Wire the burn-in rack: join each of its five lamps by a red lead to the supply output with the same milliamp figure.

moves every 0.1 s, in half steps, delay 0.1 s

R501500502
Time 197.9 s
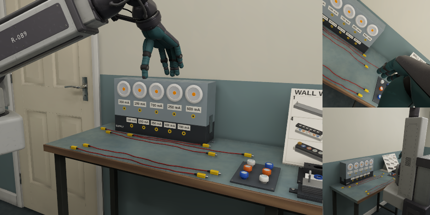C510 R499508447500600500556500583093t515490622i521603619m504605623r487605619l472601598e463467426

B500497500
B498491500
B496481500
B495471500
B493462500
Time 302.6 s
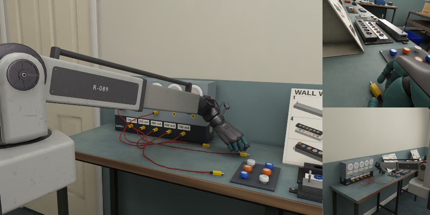C510 R581589518545587519539500408014t517525604i518571606m506536587r491532578l482532571e530540513

hold
hold
R500500500
hold
hold
R498500501
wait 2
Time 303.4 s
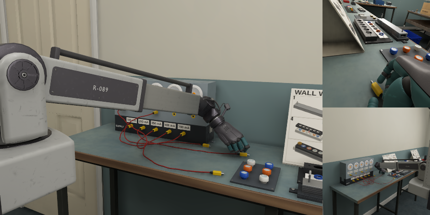C510 R581589519545587519539500408014t517525604i518571606m506536587r491532578l482532571e530541514

hold
R506508488t501501499i500498499
R512516479t501505498i500495498m500500498r500499497l501500499
R510520483t501503500i500497500m500501500r500500499l500501500
R504520492t500501500i500499500
R502516499t500504499i500496499m500499498r500499498l501500499
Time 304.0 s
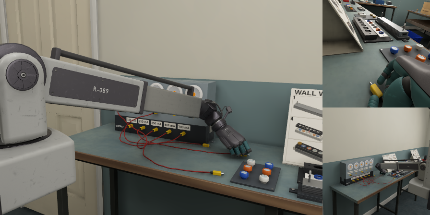C510 R582592516545587519539500408009t518528603i518568605m506536586r491531578l482532570e531543511

R503512501t500501500i500498500m500500501r500499500l501500501
Rt500503501i500496500m500500501r500500501
R500504500t500503501i500496500r500500501
hold
Rt500503500i501496500
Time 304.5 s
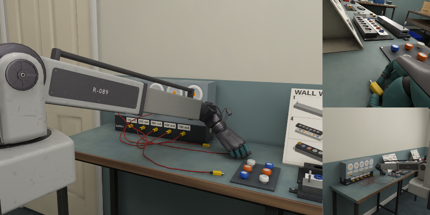C510 R582594516545587519539500408003t518531604i518563604m507536587r491531579l482532570e531545511

Rt499499500i500498500
Rt500502499i501497499m500500499r500500498l500500499
Rt500507497i501494497m500498496r500499496l501499497
Rt501510495i502491495l502499496
R502504499t500509496m500498496r500499496l502499496
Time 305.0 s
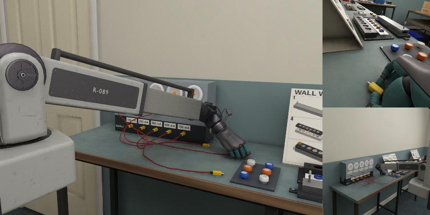C510 R582594516545587519539500408000t518534603i519559603m507535585r491531577l482531568e531546511

Rt500508497i501493496m500498496r500499496l502500496
R502502499i501492497m500498496r500499496l501499496
R497486499t500509496i501491495m500499496r500499496l501499496
R490462500500496500500t501510495i502490494m500499496r500499496l501499496
R465446502500490500500t501507496i501491495m500499496r500499496
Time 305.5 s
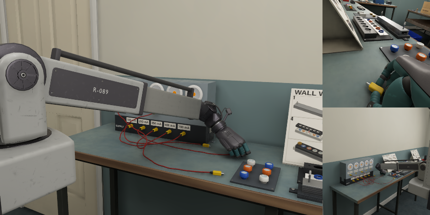C510 R582592516545587519539500408000t517536603i519559604m507533579r492529572l484530562e531545511

R435440501500484500500t501503498i501495497m500499496r500499496l500500498
R408446500500480500500t501502499i500495498m500499496r500499496
R392452502500478500500t501503498m500500497r500500496l500501499
R385458502500478500500t501504498i501493497m500500497r500500496l500501499
R383460503500476500500t501505497i502492495l500501499
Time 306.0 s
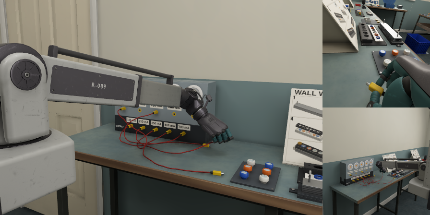C510 R560578516541587526553500415000t518536604i519560604m507532573r492528567l483530558e512532505

R385462509500474500500t501506496i502491494m500501498r500500497
R384462519501472502500t501508496i502490494m500501498
R392466541501470502500t501509495i502489493r500501498
R403470560498468501500r500501498
R418476581498464501500
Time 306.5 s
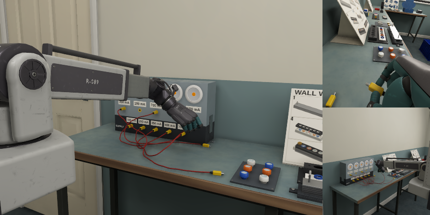C510 R530568522534587536573500431000t518536603i519559604m507532570r492529565l483531557e483523498

R429480595501462502500t502509495
R440486600501464502500
R450488600501468502500
R464492593501472502500
R478496581503476501500
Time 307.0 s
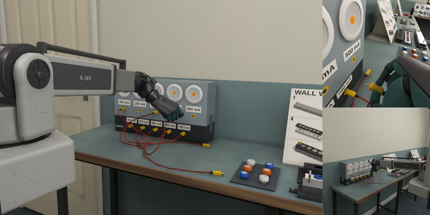C510 R512564546521587544590500456000t518536603i519559604m507533570r492529564l483531557e469519509

R493500568503482501500
R506504554501490502500
R509504535500494500500i501490494
Rt502505497i501493496l501500500
Rt502502499i501496498
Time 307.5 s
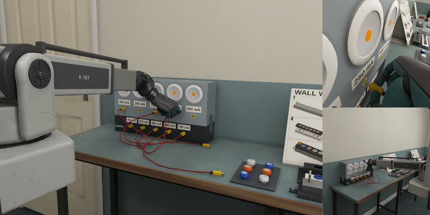C510 R511564561516587546594500467000t518536603i519559604m507533570r492529564l483531557e469519519

hold
hold
hold
hold
R504500499
hold
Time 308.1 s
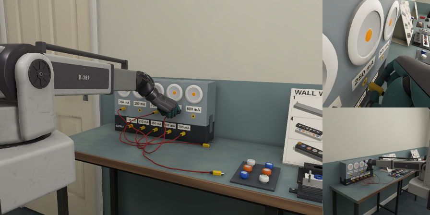C510 R511564561516587546594500467000t519536604i519560604m507533570r492529564l483531556e469519519

hold
R501500497500502500500
R501500497500504500500
R503500501
R505500504
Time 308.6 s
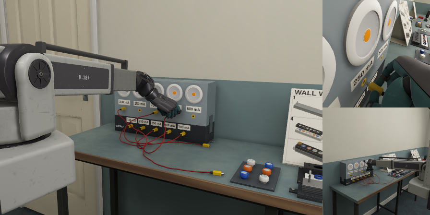C510 R511564560517587546594500466000t519536604i519560604m507533570r492529564l483531556e469519519

R507500507
R506500508
R505500507t500504498i501493496
Rl500500501
Rt500506497i501492496
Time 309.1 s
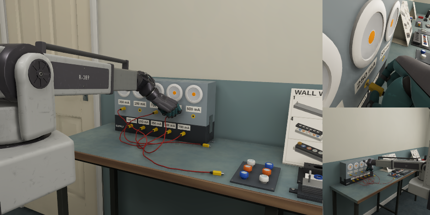C510 R512564562517587546594500465000t519536604i519560604m507533570r492529564l483531556e470519521

Rt501507497i502491496
Rt501508496i502490495
Rt501509495i502489494
R502502503t501513493i503486491m500500501l501500501
R505502507503506501500t502521486i505480484m500500502l501500502
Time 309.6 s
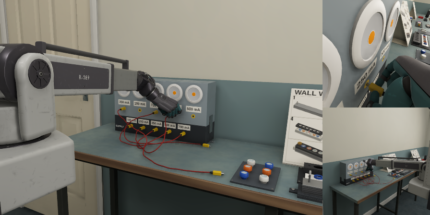C510 R512564562517587546594500465000t519536604i519559604m507533570r492529564l483531556e470519521

R507502510504512499500t503526481i506477480m500500501
R509502513503514498500l501500501
R510502515502514499500t504527480m500500499
R510502518502514499500i506477480
R510504518502514499500t506526480
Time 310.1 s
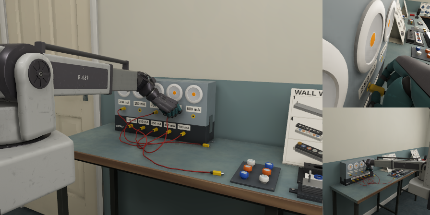C510 R513564563523586546590500455000t516537604i519558603m507532571r492529564l483531557e469520525

R509504513502508499500
hold
R505502507500500500500
R502502499
R501502497
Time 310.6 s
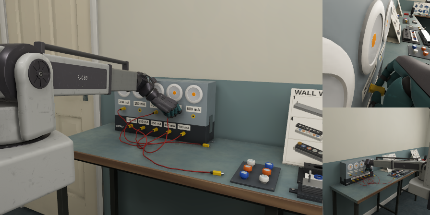C510 R513564564526585546587500451000t516537604i519558604m507532570r492529564l483531557e469521528

R501500497
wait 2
R503500501t502514491i503486491r500500499l501500500
Rt499500500i500500499r500500501l499500500
Rt500499500i500501500r499500500l500500501
Rr500500499l500500501
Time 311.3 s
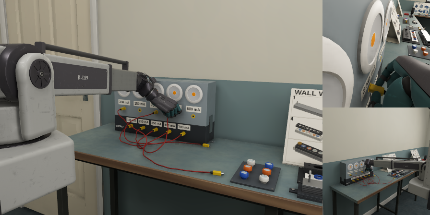C510 R513564563526585546587500451000t516537604i519560604m507532570r493529565l483531557e469520527

R503498498t501499500i500499500r500500499l501500500
R501494494t501498500i500501500
R495482486t501494501i500504501m500500501r500500501l501500501
R494472477t501497499i500502500m500500503r500500503l500500502
R506468467t500496499i499504500m500501507r500500504l500501504
R528474456500498500500t501495500i499506500m500502510r499499505l500500505
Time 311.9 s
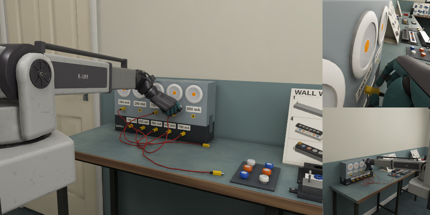C510 R512561561526585546587500451002t517531605i519563605m507532571r493529566l483531557e468517524

R558488450499494498500t500492501i499509500m500502510r499500505l500501509
R584508449496492498500t500491502i499510500m500500506r499500505l500501506
R604528450496488498500t498490502i498510500m499502506l500501505
R608540452497484495500t498489504i498510505r500501503l499501504
R603554456494480492500l500501502
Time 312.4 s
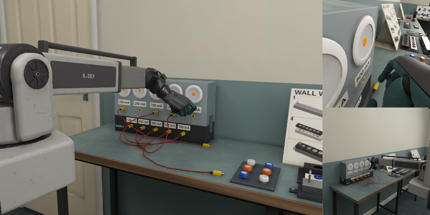C510 R528560549524586546590498456019t517520606i517575605m507534583r492529574l482532566e481517512

R589564463493476490500i499504504r500501502l500501502
R565572475493476490500r500501501l500501502
R544572487494478492500r500501501l500500503
R529564497497486495500r500501501l500500501
R519548504498494497500l500500501
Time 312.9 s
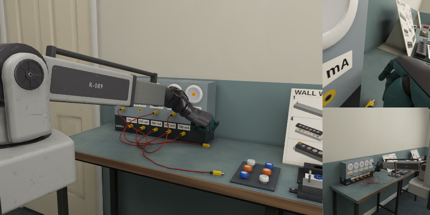C510 R548576541521586546596490476032t515512609i515582610m506536586r492531577l482532569e498532500

R511528505499498498500
R504510502
hold
Rl501500501
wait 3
R501500502
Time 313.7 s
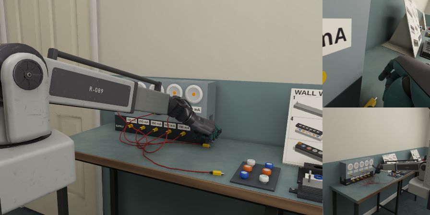C510 R551583541521587546597488479032t515512609i515582610m506536586r492531578l482532571e501538500

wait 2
R500500500
hold
R498502511500504500500
R494510531500514500500
R493520539500518500500
R494530531500516500500
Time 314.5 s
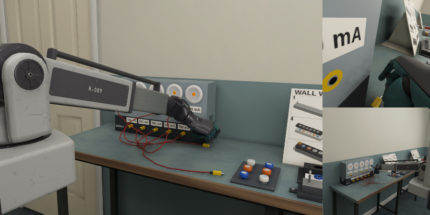C510 R550584545523587544595488473032t515512609i515582610m506536586r492531578l482532571e499539505

R497532514500510500500
R499532506
R500524500
R499512496500502500500t502500501
R493504483500508500500
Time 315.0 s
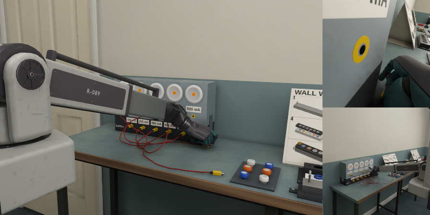C510 R549591548526586543594488467031t514513609i515582610m506536586r492531578l482532571e498545511

R486502466500518500500t502500501
R479500449498526501500
R475500439498532501500t500499500
R472500434500536500500t499499500
R471500433500538500500
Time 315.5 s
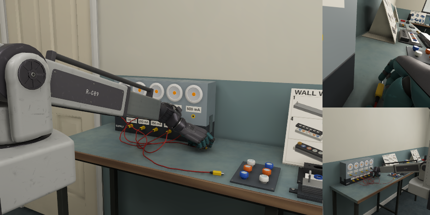C510 R544591536534586537585488448032t517513610i515582610m506536586r492531578l482532571e493545508

R471500433498538501500t498500500
R472500434498538501500
R476492448498534501500
R483476468498532501500
R491472487499530503500t500501500i500499500
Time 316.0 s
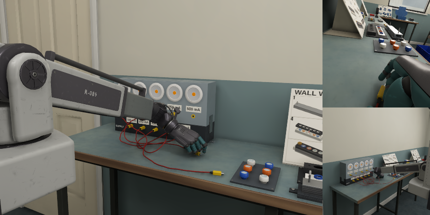C510 R537590520544586524564489424032t515513610i515582610m506536586r492531578l482532571e486545505

R496482501502530503500t500506499i501493499m500500499r500500498l500500499
R500494510505532504500t500501498i500499498m500500501r500500499l500500501
R499500513508536504500t501502498i501498497l500500501
R501506512509538506500t501507499i501493498m500500499r500499498l501500499
R500508510508534504500t500500499i500501498m500501500r499500500l501500500
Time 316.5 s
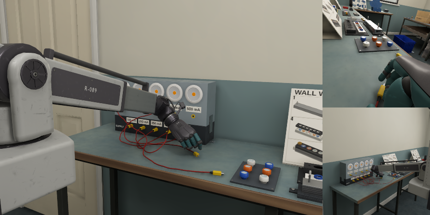C510 R536587520547587514539494408027t515516608i516579608m506536587r492531578l482532571e488540514

R501508509507528503500t500502498i500499498
R500508507507524503500t500503498i500498499m501500500r500500499l501500500
R501506504504516502500t501515496i502486495m501498496r500499496l501500497
Rt501500499i500500499m500500501r501500500l500501501
Rt501497500r500500501
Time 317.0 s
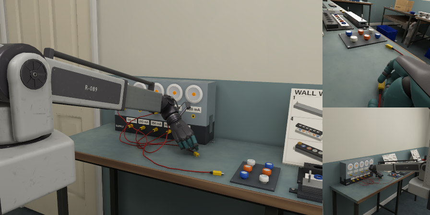C510 R536589522548587509519500402016t516523606i517573605m507536585r491531577l482532569e494541522

Rl500501502
hold
R501500494502508499500t500497501i500503500
R500498486503520501500t499497501
R498498480503530501500t499496501i499503501
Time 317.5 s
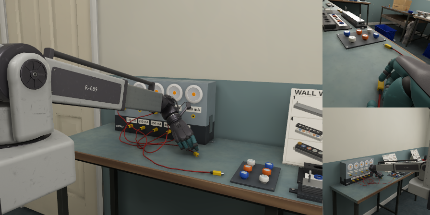C510 R536589521549587508515500401023t517519606i516578605m506536587r491531578l481533570e494541522

R500502478503534501500
R500510483503526501500
R502520492501514502500
R501520497t500501500i500499500
R502514499500498500500t500504499i500496499m500499498r500500499l501500499
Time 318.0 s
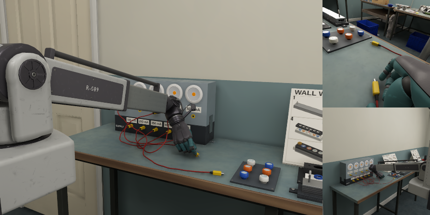C510 R535591517549587499494502400027t516516607i516580606m506536587r491531578l481533570e499542523

Rt500501499i500498499m500500499r500501500l501500501
R501504497500498500500t501504498i501496499m500501500r500501500
R501504497498496501500t501504498i501495500m500500501r500500501
R502504496498494501500t501504498m500500501r500499500
R502504496498492501500t500505499i500495500
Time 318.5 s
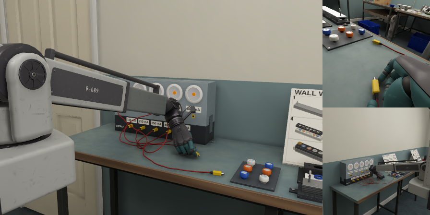C510 R535593516549587500496502400020t517521605i517575605m506536586r491532578l482532571e498544522

R501504494500492500500t500505500i500495500r500500499
R501502494499490498500t500502499i500497499m500500499r500500498l500500499
R501502494497486499500t500499500i500499500m500501500r500500499l501500500
R502504496498482501500t500501500i500497500m500501500
R502504496498478501500t501503500i501496500m500500501l500500501
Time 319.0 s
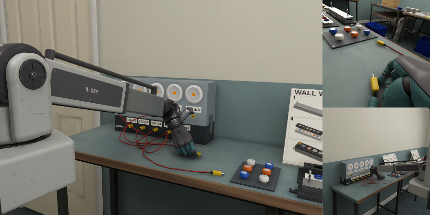C510 R535594515549587504507500400013t517525604i517570605m506536586r492531578l482532570e496544520

R504504495500474500500t500504500i500496500
R504502492500468500500t500504500i500496500
R506502491500460500500t500503500i500496500
R508502490502454499500t500503500
R506502488502450499500t500503500i500498500
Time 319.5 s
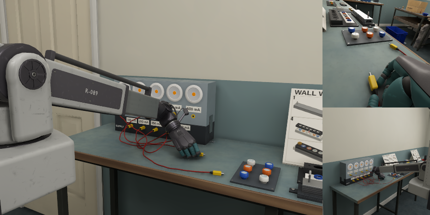C510 R536594514545587517535500406005t518530604i518563604m506536587r492531578l481532571e491544510

R506500488502446499500t500503500
R506500488500448500500t499500500
R508500490500450500500t500502499i501497499m500500498r500500498l501500499
R508500490502454499500t500504498i501494497m500498496r500499496l502499496
R506500491502460499500t500506498i501493497m500498496r500499496
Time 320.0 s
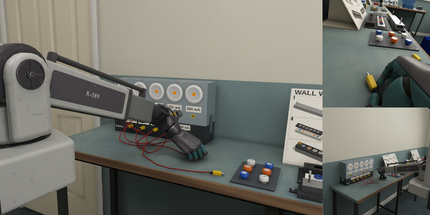C510 R537594512533587535573500432001t518532604i519561604m506536586r492531577l482532570e487544492

R504500495500472500500t500504498i501496498
R502500499500486500500t500499500i500502501m500500501r499500500l501501501
Rt500495502i499508503m500501503r499501503l500501502
Rt499494502i498509503
Rm500501502l500501502
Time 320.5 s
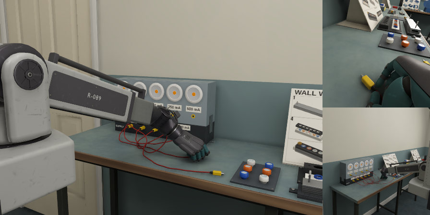C510 R537594511527587541584500445000t518533603i519561604m506535585r491531577l482532568e486543483

Rm500501501l500501502
R503500501
hold
Rt500497500i499504501
R502498499t500494501i499507501
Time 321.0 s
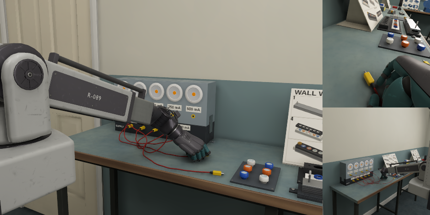C510 R537594511527587541584500445005t517530604i518565605m506536587r491532578l482532570e487543483

R502490499501504502500i499507501
R503478501501512502500t500497500
R505476504500524500500i500501500
R506486505499540498500i500499500
R506494505500550500500
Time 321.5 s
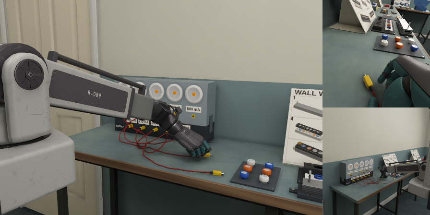C510 R538590511532587538576500435014t517525604i517572606m506536587r491532578l482532570e487540486

R508498504498552501500
R508500504498550501500
R509500506498544501500
R508498504500538500500i500499500
R507498503500530500500
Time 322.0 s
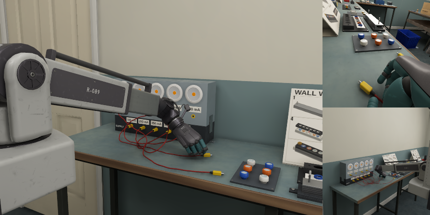C510 R540589512544587521542500409014t517525604i517571606m506536587r491532578l482532570e491540503

R504500502500520500500
hold
R502502499498502501500
R502500499
hold
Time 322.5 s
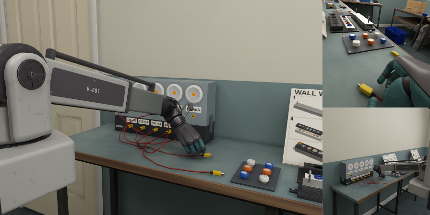C510 R540589512547587515530500405013t517525604i517570606m506536587r491532578l482532570e495540508

R511504502t500502500
R532512504t500503499i501496498m500500499r500499499l501500500
R538518505t500501500i500498500m500501500l500500501
R522522504t500503500i500497500
R506518501i500498499m499500500l500500501
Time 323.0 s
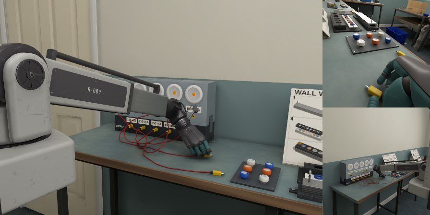C510 R546591513546587515530500405010t517527604i518568605m506536586r491531578l482532570e499542509

R500514500t500500501i500499500m500500501
R500508500t500502500i500496499
R502506499t500503500i500496500
Rt500504500i501496500
Rt500504500i501496500
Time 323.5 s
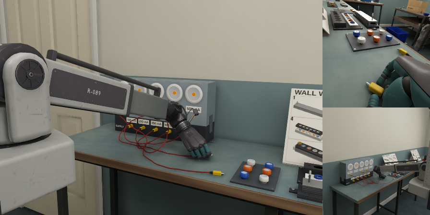C510 R546594513547587515530500405005t518530604i518563604m507536587r491531578l481532570e500545510

Ri501496500
Rt499503500i500496499
Rt499503500i500495499
Rt499501499i500498499m500500499
Rt500505497i501494496m500499496r501499497l501500498
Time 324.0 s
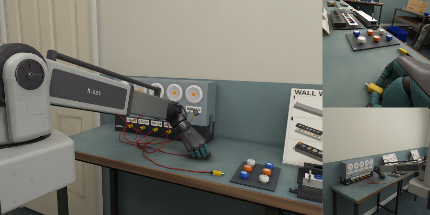C510 R546594513546587515530500405000t518534604i519559604m507536587r491531578l481532570e500545510

R497492502t501509495i502491494m500498496r501499496l502499496
R487468506500496500500t501509495i502491494m500498496r500499496
R469448514500488500500t501509496i502491495m500498496r500499496l502500496
R445438519500474500500t500505498i501494497m500498496r500499496l502500496
R422438525500462500500t500503498i501495498m500499496r500499496l501500496
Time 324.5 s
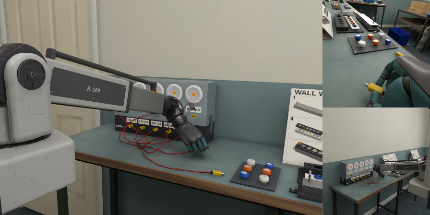C510 R541587515545587518536500407000t518536604i520558603m507534581r492530574l483531565e496540509

R407440528500452500500m500499496r500499496l501499496
R399446533500448500500t500504497i501493496m500499496r500499496l500499496
R397450537502448499500t500505496i501491495m500499496r500499496
R398458546503452501500t500507496i501490494m500499496r500499496l500500498
R399464555501460502500t501508495m500499496r500500496l500501498
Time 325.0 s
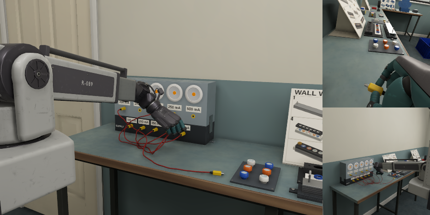C510 R515572524534587535572500431000t518536604i519559604m507532575r492528568l483530559e470526501

R403472567501470502500t501509494i502489493m500500496
R408480578501478502500i503488493
R413484585501484502500m500501498r500501497
R413486589500488500500
R413488589500490500500
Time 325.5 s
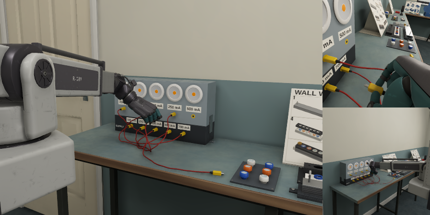C510 R489565543525587542586500449000t517536604i519558604m507532570r492529565l483531556e450520507

R416490590501490502500t501508495i502490494
R423490589501490502500t501509495i502489494
R436492590501492502500t501508495i502490494
R458496587501492502500t502509494
R484500582501492502500t502510494i503489493
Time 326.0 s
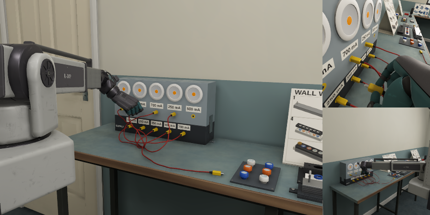C510 R468563566522587544590500455000t517536604i519558604m507533570r492529564l483531556e433518527

R503504568
R516506555500496500500t501506496i499491495
R517506535t502503497i494495497
R510502515i495495497
hold
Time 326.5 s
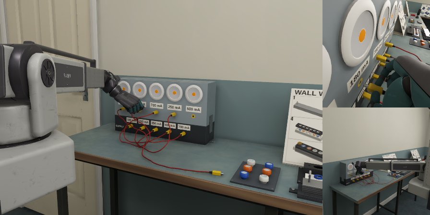C510 R469564581520587544591500459000t518536604i520559605m507533570r492529564l483531556e433519542

hold
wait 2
R503500501
R504500499
hold
hold
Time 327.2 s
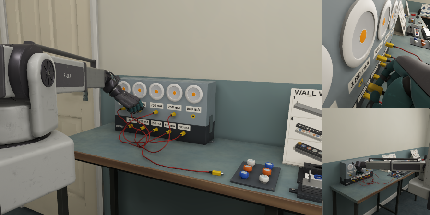C510 R469564581520587544591500459000t519536604i519559604m507533570r492529564l483531556e433519542

hold
R502500503
R502500506503498501500
R505500507
R506500505
R506500508
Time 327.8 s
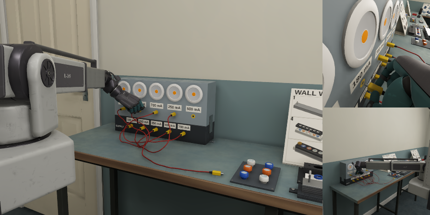C510 R469564582520587546592500460000t519536604i519559604m507533570r492529564l483531556e433519542

R506500508
R506500505
R505500504
Rt500504497i501493496
Rt500505497i501491495
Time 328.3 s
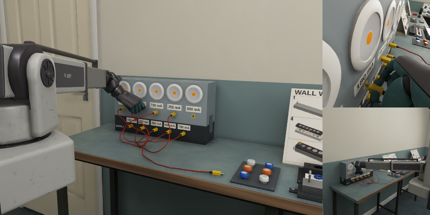C510 R470564583520587546591501460000t519536604i519559604m507533570r492529564l483531556e434519544

Rt501507496
Rt501508496i502490494
Rt501512493i503486491m500500501l501500502
R505500507500504500500t502520486i505479484m500500502r500501499
R507500510502508499500t503524481i506476479m500500501
R507500514503508498500t504525481r499500499l500500501
